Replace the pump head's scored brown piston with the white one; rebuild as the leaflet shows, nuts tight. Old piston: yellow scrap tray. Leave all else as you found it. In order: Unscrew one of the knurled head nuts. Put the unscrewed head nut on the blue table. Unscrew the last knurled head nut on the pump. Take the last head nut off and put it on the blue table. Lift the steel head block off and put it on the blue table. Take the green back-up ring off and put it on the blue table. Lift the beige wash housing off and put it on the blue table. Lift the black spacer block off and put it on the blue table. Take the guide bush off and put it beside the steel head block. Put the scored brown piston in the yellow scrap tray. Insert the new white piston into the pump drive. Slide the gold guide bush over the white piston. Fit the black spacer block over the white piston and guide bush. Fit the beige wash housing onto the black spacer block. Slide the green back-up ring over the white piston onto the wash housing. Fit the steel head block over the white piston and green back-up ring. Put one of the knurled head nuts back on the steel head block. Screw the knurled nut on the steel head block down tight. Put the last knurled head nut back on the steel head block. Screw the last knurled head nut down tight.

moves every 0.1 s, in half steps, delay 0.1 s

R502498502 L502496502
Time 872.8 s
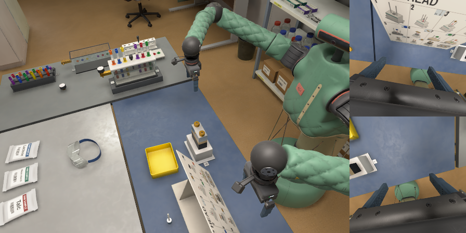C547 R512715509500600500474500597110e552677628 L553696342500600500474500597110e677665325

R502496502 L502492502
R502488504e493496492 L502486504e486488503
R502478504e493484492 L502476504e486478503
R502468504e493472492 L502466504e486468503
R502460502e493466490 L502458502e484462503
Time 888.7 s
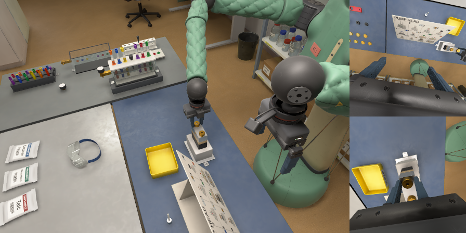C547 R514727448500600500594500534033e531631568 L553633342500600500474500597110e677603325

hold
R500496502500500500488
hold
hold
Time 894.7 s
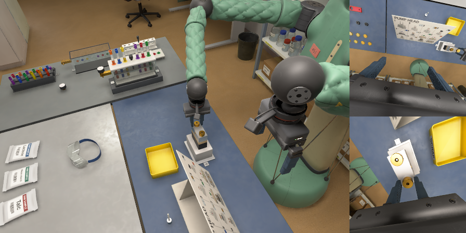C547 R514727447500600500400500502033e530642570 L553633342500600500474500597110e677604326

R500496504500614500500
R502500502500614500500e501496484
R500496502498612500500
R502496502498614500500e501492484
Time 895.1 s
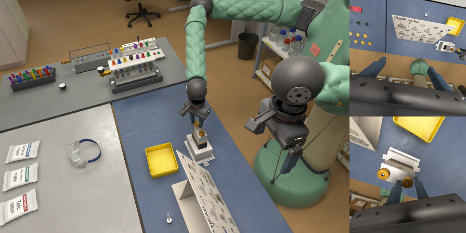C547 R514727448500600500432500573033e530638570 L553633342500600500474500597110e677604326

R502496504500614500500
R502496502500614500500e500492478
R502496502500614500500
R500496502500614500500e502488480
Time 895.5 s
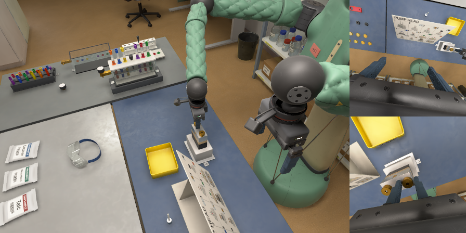C547 R514727448500600500495500600033e531636569 L553633342500600500474500597110e677604326

R500498504500610500500
R502496502500614500500e502488480
R502496502500612500500
R502496502500600502500
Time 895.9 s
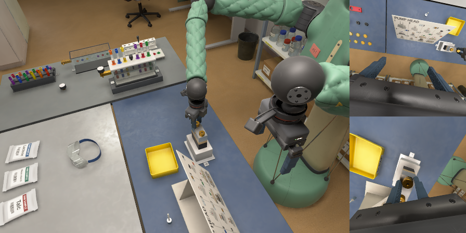C547 R514727448500600500569500573033e532632568 L553633342500600500474500597110e677604326

R502498504500562500500e499502482
hold
hold
hold
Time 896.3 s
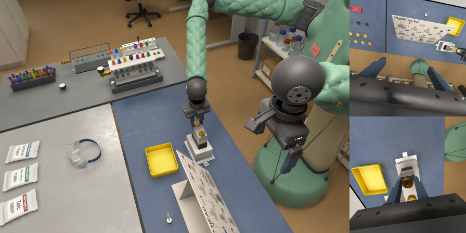C547 R514726448500600500594500534033e532629567 L553633342500600500474500597110e677604326

R502496502498500502488
R502496502
R502496502500500500500
hold
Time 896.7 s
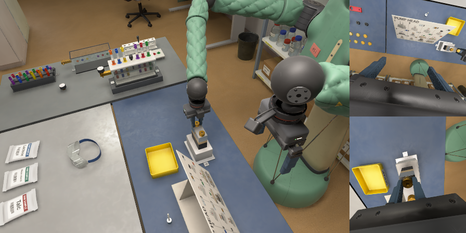C547 R514727447500600500594500534025e532629567 L553633342500600500474500597110e677604326

R502498504500488500500
R502498504500448500496e495522488
R502498504500408500500
R502498504500390500500e493532492
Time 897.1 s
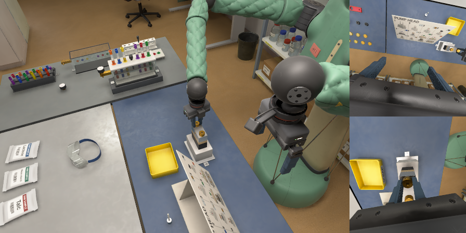C547 R514727448500600500584500555025e532630567 L553633342500600500474500597110e677604326

R500498504502386500500
R502498502502386500500e493532490
R502498502500388500500
R500498502500384500500e495526488
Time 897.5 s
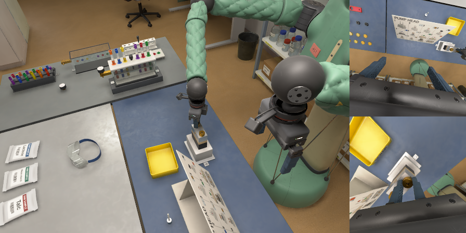C547 R514727448500600500519500598025e531634569 L553633342500600500474500597110e677604326

R500498504502386502500
R500498502500388502500
R500498502500386502500e495528490
R500498502500384502500
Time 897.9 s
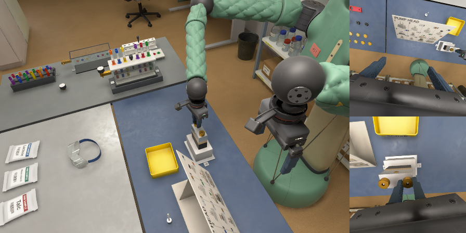C547 R514727448500600500442500582025e530638570 L553633342500600500474500597110e677604326

R500498502500388502500e497518488
R500498502500384502500
R500498502500386502500e497518488
R502498502500388502500
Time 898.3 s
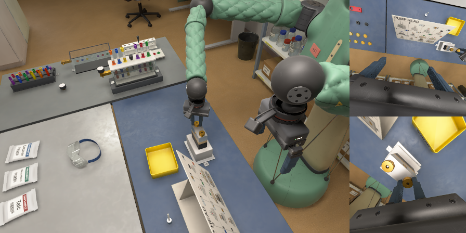C547 R514726448500600500401500515025e530641571 L553633342500600500474500597110e677604326

R502498502500386502500
R502498502500386502500e497522490
R502498502500386502500
R502498502500386502500e497518488
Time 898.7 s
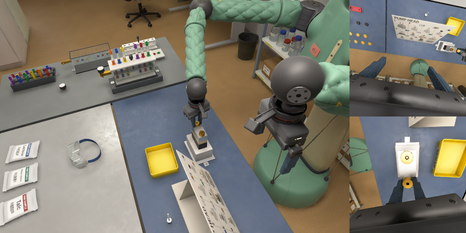C547 R514726448500600500420500440025e530644571 L553633342500600500474500597110e677604326

R502498502498386500500e497518490
R502498502498386500500
R502498502500386500500e499516490
R502498502500388500500
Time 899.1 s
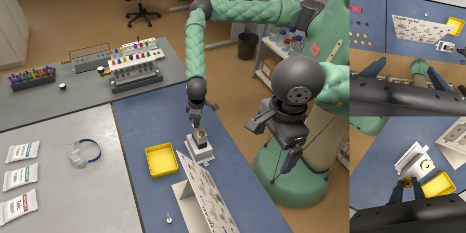C547 R514726448500600500489500401025e529646572 L553633342500600500474500597110e677604326

R502498502498388500500e497520490
R502498502498386500500
R502498502500386500500e497518486
R502498502500386500500
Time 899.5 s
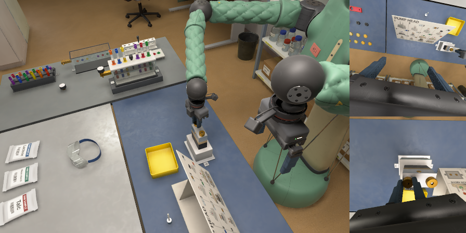C547 R514726448500600500570500429025e529648572 L553633342500600500474500597110e677603326

R502498502498398500500e499512490
R502498502500440500500
R502498504500480500500
hold
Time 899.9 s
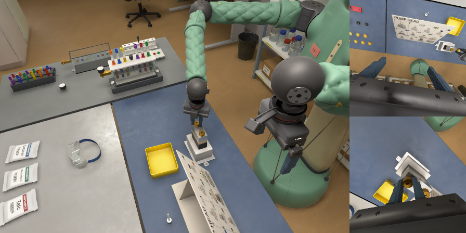C547 R514726448500600500595500468025e529648572 L553633342500600500474500597110e677604326

hold
hold
R502496502500500500500
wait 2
R502496504500500500510
R502496504500500500508
hold
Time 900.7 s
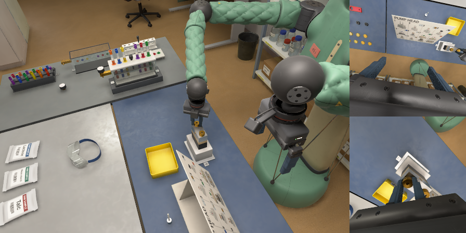C547 R514726448500600500595500469025e529648572 L553633342500600500474500597110e677604326

hold
R500498502500508500500
R500498502500546500500
R502498502498586500500e499504486
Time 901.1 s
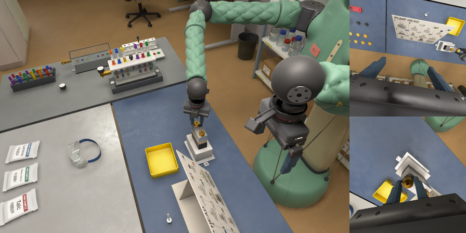C547 R514726448500600500594500467033e529648572 L553633342500600500474500597110e677604326

R502498502498610500500
R502496502500612500500e499500484
R502496502500612500500e499500482
R502496502500614500500e501494484
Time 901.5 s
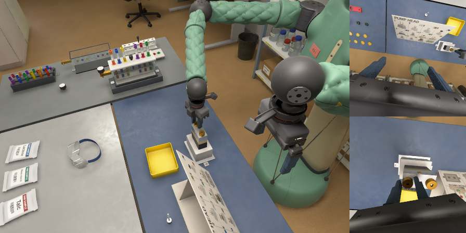C547 R514727448500600500553500415033e529647572 L553633342500600500474500597110e677604326

R502498504500614500500
R500496504500612500500e499502486
R500494502500612500500e499496484
R502498502500614500500
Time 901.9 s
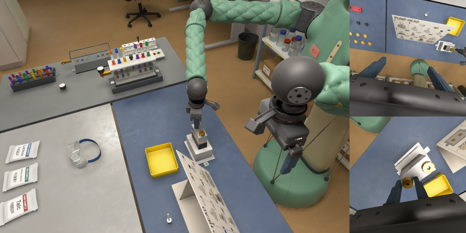C547 R514726448500600500476500403033e530645572 L553633342500600500474500597110e677604326

R504500502500614500500e499502484
R502498502500614500500e501494484
R500496504500612500500
R500498504500612500500e501496486
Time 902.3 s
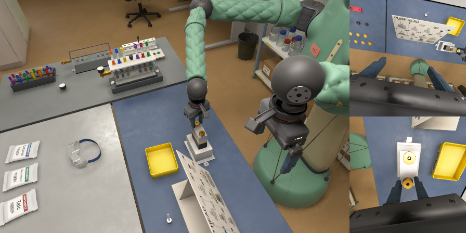C547 R514726447500600500413500451033e530642571 L553633342500600500474500597110e677604326

R500494502498614500500
R502496502500614500500e499498484
R502498504500614500500e499498484
R502496502500612500500
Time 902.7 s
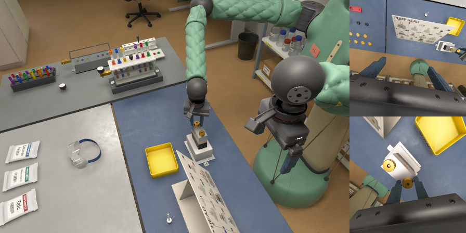C547 R514726448500600500404500529033e530640570 L553633342500600500474500597110e677604326

R502498502500612500500e501496484
R500498504500612500500
R500496504500612500500e501492482
R502496502498612500500e501490482
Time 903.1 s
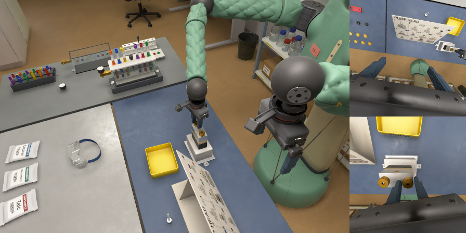C547 R514727448500600500454500589033e531637569 L553633342500600500474500597110e677604326

R502496502498614500500
R502498504500614500500e502490480
R502496502500614500500
R502496500500614500500e502488478
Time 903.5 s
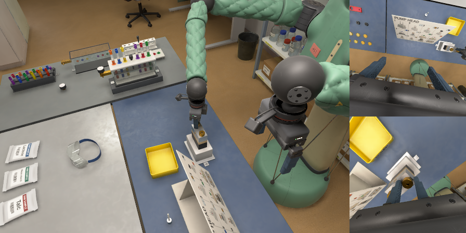C547 R514727448500600500531500595033e531633568 L553633342500600500474500597110e677604326

R502498502500614500500
R502496504500608500500e502488480
R502498504500570500500
R500496504498528500500
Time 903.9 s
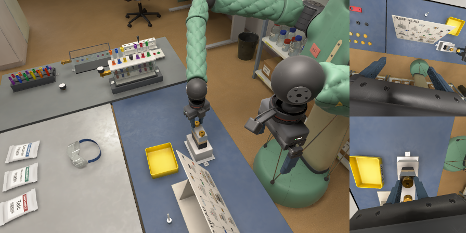C547 R514727448500600500592500538033e532628566 L553633342500600500474500597110e677604326

hold
hold
R502496502500500502488
hold
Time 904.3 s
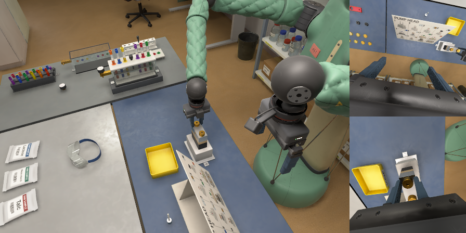C547 R514727448500600499594500534033e532628567 L553633342500600500474500597110e677604326

hold
hold
R502496502500492500500
R502496502500454500500
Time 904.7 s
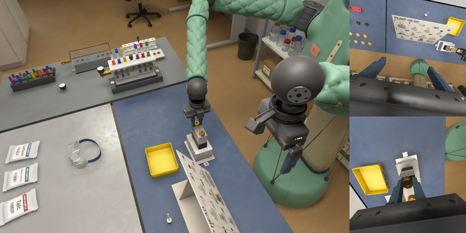C547 R514727448500600500594501534025e532627566 L553633342500600500474500597110e677604326

R502496502500414500500e493528492
R502496502500392500500
R502496502500388500500e493530492
R502496502500386500500
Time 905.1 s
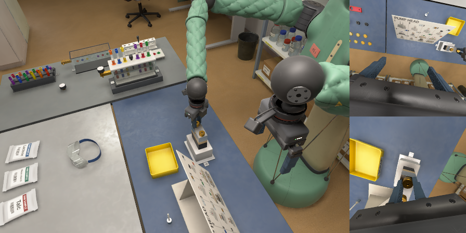C547 R514726448500600500559500581025e532630568 L553633342500600500474500597110e677604326

R502496502502386500500e493532490
R502496502502386500500
R502496502500388500500e495526488
R502496502500388500500
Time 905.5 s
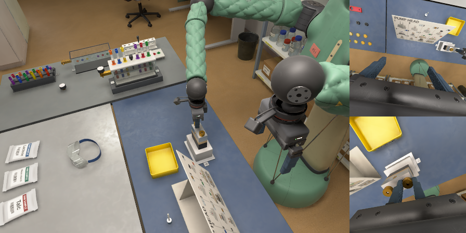C547 R514726448500600500474500597025e531636569 L553633342500600500474500597110e677604326

R502496502502386502500e495526488
R502496502500388500500e495526490
R502496502500386500500
R502496502500386502500e497522488
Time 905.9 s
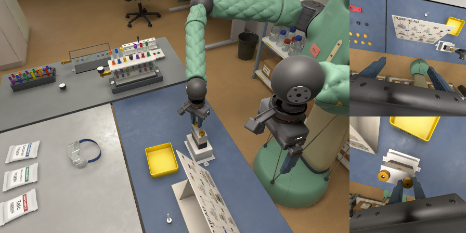C547 R514726447500600500412500547025e530639570 L553633342500600500474500597110e677604326

R502496502500388500500
R502496502500386500500e497520488
R502496502500386500500
R502496504500388502500e495524490
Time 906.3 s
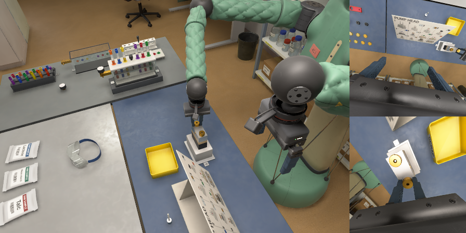C547 R514726447500600500405500470025e530642570 L553633342500600500474500597110e677604326

R502496504500386500500e497520490
R502496502500386500500
R502496502500386502500e497522490
R502496502500388500500
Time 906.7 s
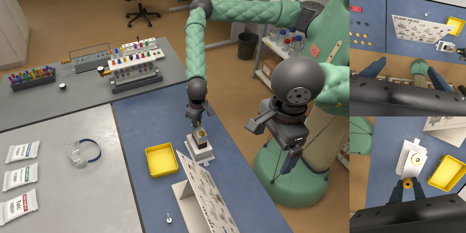C547 R514726448500600500447500415025e530644571 L553633342500600500474500597110e677605326

R502496502500388500500e497518486
R502496502500386500500
R502496502500384500500e499514488
R500496502500388500500
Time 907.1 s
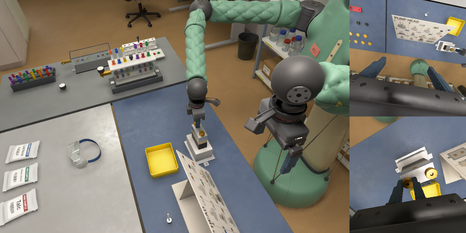C547 R514726448500600500523500403025e529646572 L553633342500600500474500597110e677604326

R500496502500386500500e497518488
R500496502500388500500
R502496502500392500500e497516486
R502496502500430500500
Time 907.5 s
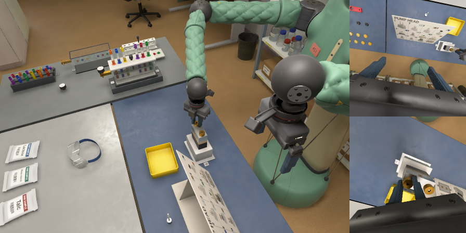C547 R514726448500600500586500449025e529648572 L553633342500600500474500597110e677603326

R502496502500472500500
hold
hold
R502496502500502500510
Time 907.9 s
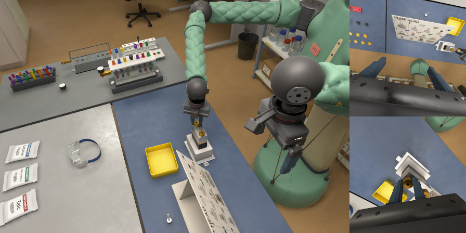C547 R514726448500600500595500469025e529649572 L553633342500600500474500597110e677603325

R502496502500502500508
hold
hold
R500498504500508500500
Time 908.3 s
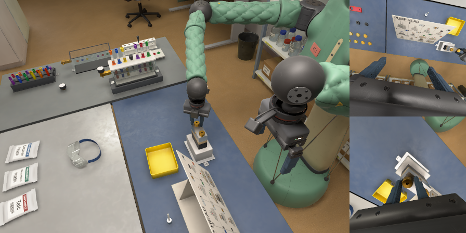C547 R514726447500600500595500468033e529649572 L553633342500600500474500597110e677603325

R500498504500544500500
R502498504500586500500e499504486
R502498502500608500500
R502496502500614500500e499500482
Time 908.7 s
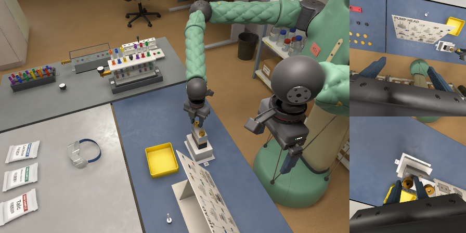C547 R514726448500600500575500434033e529649572 L553633342500600500474500597110e677603325

R502498502500614500500
R502496502500614502500e499500484
R502498502500614502500e501496486
R502494502498616500500
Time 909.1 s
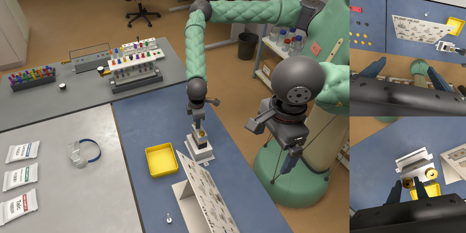C547 R514726448500600500495500400033e529646571 L553633342500600500474500597110e677603325

R502496504498616500500e499504488
R500494504500614500500e499498486
R502498502500614500500
R502500502500614500500e499502482
